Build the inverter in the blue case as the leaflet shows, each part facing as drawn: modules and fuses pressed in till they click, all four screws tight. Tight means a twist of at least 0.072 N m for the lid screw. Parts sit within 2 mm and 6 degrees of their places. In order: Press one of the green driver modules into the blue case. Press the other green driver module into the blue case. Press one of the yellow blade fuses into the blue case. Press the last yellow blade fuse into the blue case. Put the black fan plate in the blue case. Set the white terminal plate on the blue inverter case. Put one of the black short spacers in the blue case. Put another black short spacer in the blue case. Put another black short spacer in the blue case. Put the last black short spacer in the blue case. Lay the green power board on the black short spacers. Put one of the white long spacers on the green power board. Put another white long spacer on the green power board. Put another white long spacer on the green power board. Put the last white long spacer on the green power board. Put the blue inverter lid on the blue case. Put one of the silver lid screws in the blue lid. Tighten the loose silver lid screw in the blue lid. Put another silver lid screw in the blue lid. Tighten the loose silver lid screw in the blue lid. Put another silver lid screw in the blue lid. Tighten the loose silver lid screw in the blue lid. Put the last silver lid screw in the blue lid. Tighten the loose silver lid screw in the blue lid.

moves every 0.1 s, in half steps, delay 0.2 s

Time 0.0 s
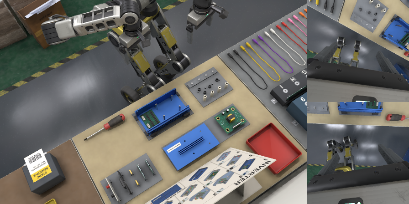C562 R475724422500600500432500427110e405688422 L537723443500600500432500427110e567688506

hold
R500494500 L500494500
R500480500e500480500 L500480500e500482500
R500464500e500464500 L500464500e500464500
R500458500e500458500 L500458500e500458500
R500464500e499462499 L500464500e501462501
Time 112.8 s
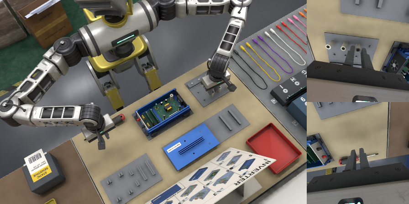C562 R441759346500600500415500447011e369712355 L553777405500600500410500456019e579713472

L500506500
hold
hold
L500500500500500500481
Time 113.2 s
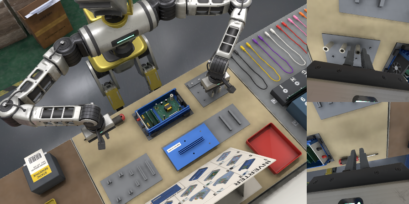C562 R441759346500600500415500447011e369712355 L553780405500600500410500456019e579714471

hold
hold
hold
L500496500
L500480500
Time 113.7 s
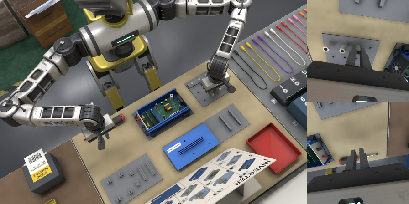C562 R441759346500600500415500447011e369712355 L553780405500600500410500456013e579714471

L499460499
L497444500
L490436495
L464448481500502500500e497474467
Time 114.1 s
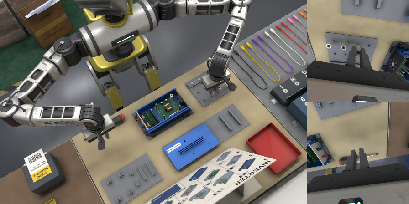C562 R441759346500600500415500447011e369712355 L553774405500600500410500456013e579713472

L435468467
L417486459500502500500
L412496456501502501500
L412500456501502501500
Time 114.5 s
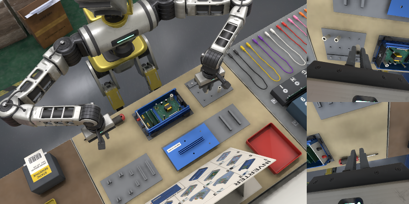C562 R441759346500600500415500447011e369712355 L543764400501600500410500457013e578708465

L414500456499502501500
L424500461499504501500e470488428
L438500470e471488440
L460506480e481500461
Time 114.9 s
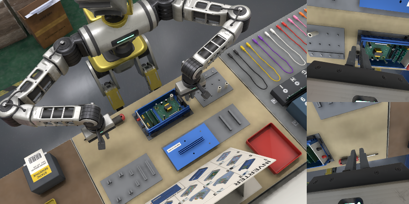C562 R441759346500600500415500447011e369712355 L524764390500600500409500459013e573707446

L479510489
L493508495
hold
hold
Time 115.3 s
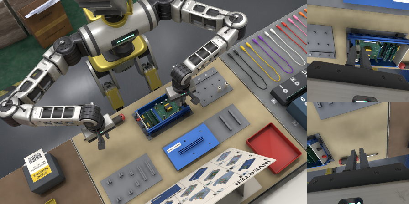C562 R441759346500600500415500447011e369712355 L516765386500600500409500459013e569706436

L500500500
hold
L500504500499500499500
L500506500
L500508500
L500510500
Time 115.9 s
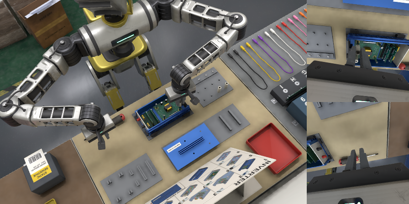C562 R441759346500600500415500447011e369712355 L516766386500600500409500459013e569707436

L500510500
L500508500
hold
hold
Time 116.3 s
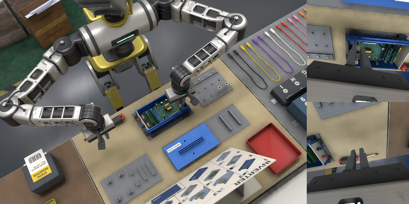C562 R441759346500600500415500447011e369712355 L516768386500600500409500459013e569708436

hold
L500514500
L500528500
L500532500
L500528500
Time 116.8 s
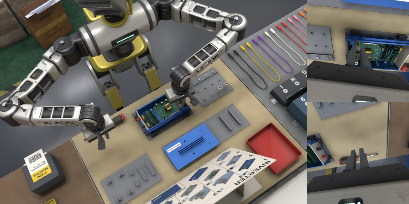C562 R441759346500600500415500447011e369712355 L516769386501600499409500459013e569709436

L500520500
L500514500
L500508500
hold
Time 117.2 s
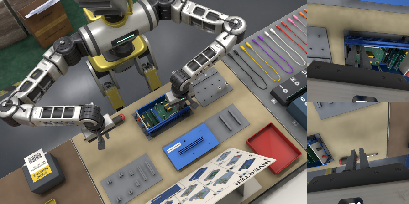C562 R441759346500600500415500447011e369712355 L516775386500600500409500459013e569712435

hold
L500502500500500500514
L500502500500500500506
hold
hold
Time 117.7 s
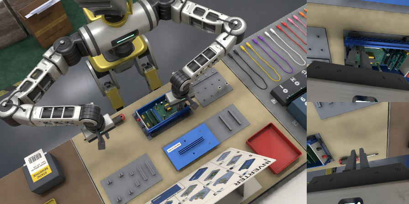C562 R441759346500600500415500447011e369712355 L516776386500600499409500459024e568712435

L501488501
L501470501
L518460508
L546462524500496500500
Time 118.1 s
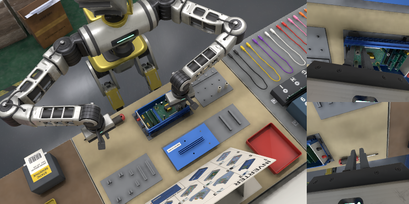C562 R441759346500600500415500447011e369712355 L516775386500600500409500459018e569712435

L569474538500494500500
L583492544500492500500
L590504549500492500500
L591506550500492500500
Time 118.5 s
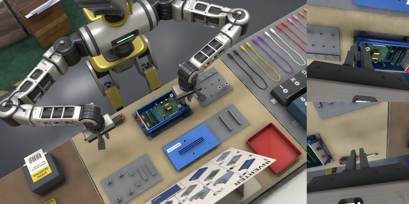C562 R441759346500600500415500447011e369712355 L525768391500600499410500457018e573709445

L590506549501492499500
L590506546503492500500e507498583
L583508544503492500500
L572508538500494500500
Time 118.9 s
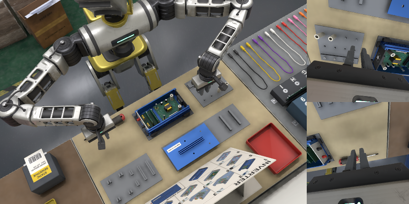C562 R441759346500600500415500447011e369712355 L545769402500600499413500452018e579710466

L551512527500496500500
L526516514
L510516505
hold
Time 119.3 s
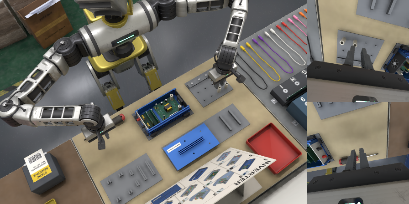C562 R441759346500600500415500447011e369712355 L559770409499600500415499448018e579711480

L500502500
hold
hold
L499510499
L499520499
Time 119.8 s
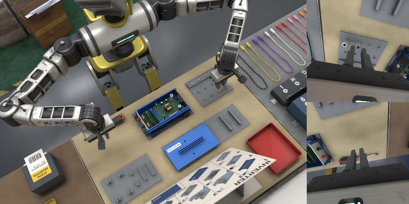C562 R441759346500600500415500447011e369712355 L562773410500600500415500447018e579712480

L500526500
L501528501
L501522499
L500512500
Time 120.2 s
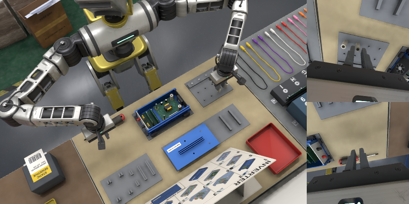C562 R441759346500600500415500447011e369712355 L561776410500600500415500448018e579713480

L500504500
hold
L500500500500498500481
hold
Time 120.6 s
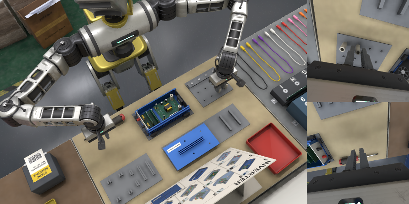C562 R441759346500600500415500447011e369712355 L562780410500600500415500448018e579714480

hold
hold
L500496500
L500478500
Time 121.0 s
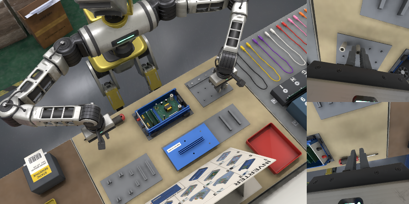C562 R441759346500600500415500447011e369712355 L562780410500600500415500447013e579714480

L499456499
L494438497
L485432492
L456450475
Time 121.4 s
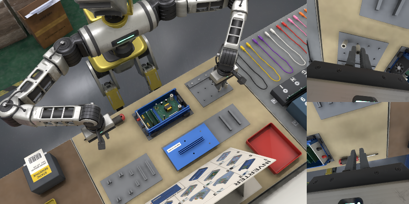C562 R441759346500600500415500447011e369712355 L561773410500600500415500447013e579713480

L426476459e501478432
L411492449
L405498446
L404500447
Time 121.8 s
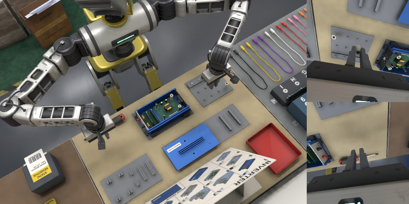C562 R441759346500600500415500447011e369712355 L550764404500600500415500447013e579709472

L405500448
L406500447
L405500446
L405500446e448488404
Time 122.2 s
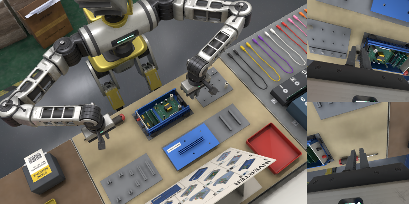C562 R441759346500600500415500447011e369712355 L529764392500600500415500447013e575707450

L408500448e445492412
L419500455e447500426
L431502462e449498441
L453508475e467504463
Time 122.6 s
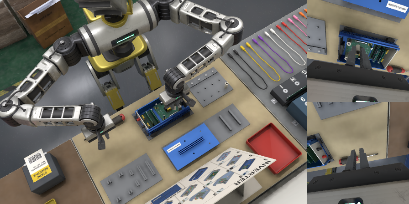C562 R441759346500600500415500447011e369712355 L508764381500600500415500447013e564705429

L475510487e483508481
L490506495e493504493
L499504499e499502499
Le500500500
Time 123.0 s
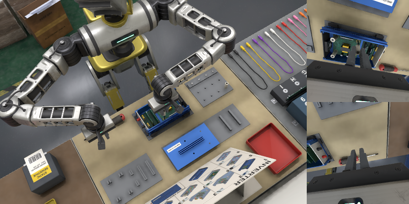C562 R441759346500600500415500447011e369712355 L499765376500600500415500447013e556706420

hold
hold
L501502499
L501506499499500499500
L501508499
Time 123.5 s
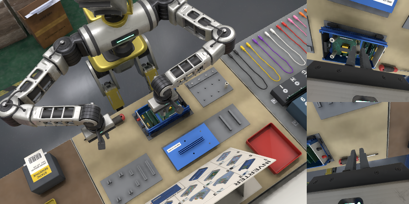C562 R441759346500600500415500447011e369712355 L499766376500600500415500447013e556706420

L500508500
L500508500
L500508500
L500506500
